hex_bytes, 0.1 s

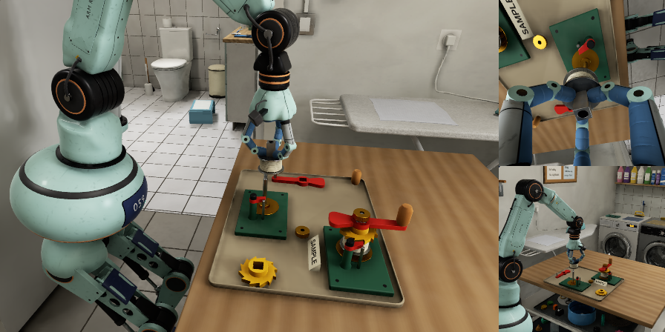R 53 327 653, 1 100 1, -59 0 81, 17, tips 0 -18 132, 13 8 132, -13 8 132. Base. Camera 479, 1 48 88, 100 -2 0

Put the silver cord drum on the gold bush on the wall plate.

8098067FF7FD8017DEFC7800800800800800800800800800800800800
